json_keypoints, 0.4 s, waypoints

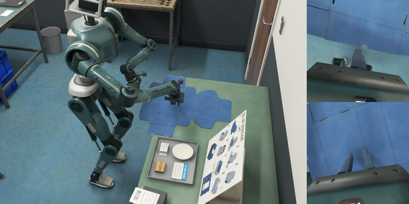R 516 -38 838, 2 42 -91, 100 -6 -1, 30. L 289 19 817, 42 -1 -91, 1 -100 1, 0. Base. Camera 710 -1486 2080, -17 74 -65, 98 22 -1
{"right": {"points": [513.4, -88.6, 946.7, 490.6, -36.7, 838.0, 540.7, -39.5, 837.7]}, "left": {"points": [238.4, 20.0, 925.7, 289.0, 9.4, 816.9, 288.9, 29.4, 816.8]}, "base": [0.0, 0.0, 0.000]}

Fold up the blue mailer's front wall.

{"right": {"points": [515.7, -82.3, 918.5, 489.7, -31.8, 809.8, 539.9, -31.6, 809.5]}, "left": {"points": [234.1, 7.2, 890.2, 310.0, -4.2, 797.3, 310.0, 16.1, 797.1]}}
